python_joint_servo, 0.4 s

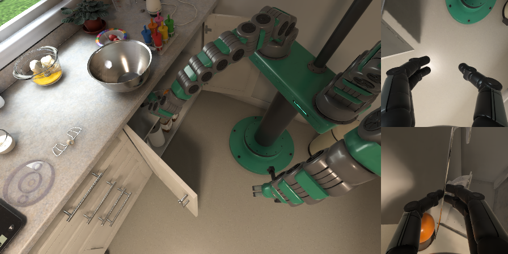R joints -15 32 7 10 112 -24 -52, 726 -441 449, -4 -90 -44, 9 -44 89, 0, tips 0 -9 145, 12 8 146, -12 4 145. L joints 17 13 11 28 -23 12 -35, 478 374 564, -10 -13 -99, -91 42 4, 55, tips 0 36 145, 12 -36 147, -12 -35 146. Camera 804 401 1395, -19 -46 -87, -90 43 -4
right.servo_j([-0.266, 0.554, 0.115, 0.182, 1.962, -0.427, -0.906])
right.gripper.move(0.000)
right.move_thumb(0.000, -0.009, 0.145)
right.move_index(0.012, 0.008, 0.146)
right.move_middle(-0.012, 0.004, 0.145)
left.servo_j([0.304, 0.229, 0.195, 0.494, -0.408, 0.212, -0.613])
left.gripper.move(0.055)
left.move_thumb(0.000, 0.036, 0.145)
left.move_index(0.012, -0.036, 0.147)
left.move_middle(-0.012, -0.035, 0.146)

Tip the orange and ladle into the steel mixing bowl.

right.servo_j([-0.210, 0.575, 0.081, 0.146, 2.062, -0.428, -1.094])
right.move_thumb(0.000, 0.011, 0.135)
right.move_index(0.012, -0.009, 0.138)
right.move_middle(-0.012, -0.010, 0.137)
left.move_thumb(0.000, 0.037, 0.145)
left.move_index(0.012, -0.036, 0.146)
left.move_middle(-0.012, -0.036, 0.146)
